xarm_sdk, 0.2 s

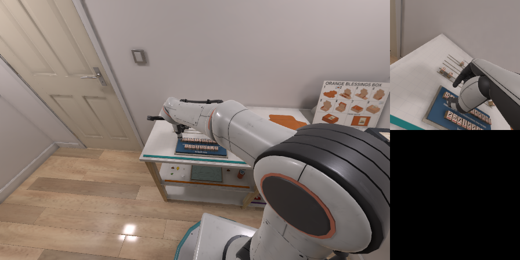R 506 394 91, 1 -2 -100, 99 17 0, 20, tips 21 36 177, 22 95 178, 9 60 99, -14 56 87, -30 55 80. Base. Camera 20 180 633, 69 19 -70, 27 -96 0
arm.set_servo_cartesian([506.3, 393.7, 90.9, 179.9, 1.2, 99.7])
arm.set_gripper_position(126)
arm.move_thumb(21.2, 36.4, 176.9)
arm.move_index(21.7, 95.3, 177.9)
arm.move_middle(9.3, 60.5, 98.9)
arm.move_ring(-13.9, 56.3, 87.3)
arm.move_little(-30.3, 55.4, 79.8)
base.move(0.0, 0.0, 0.0)

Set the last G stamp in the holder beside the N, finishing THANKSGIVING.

arm.set_servo_cartesian([508.8, 401.5, 126.8, 179.9, 1.3, 99.5])
arm.set_gripper_position(221)
arm.move_thumb(21.1, 25.0, 176.8)
arm.move_index(21.3, 107.4, 177.9)
arm.move_middle(9.2, 61.5, 105.1)
arm.move_ring(-14.0, 57.3, 92.0)
arm.move_little(-29.9, 55.4, 82.4)
base.move(0.0, 0.1, 0.0)
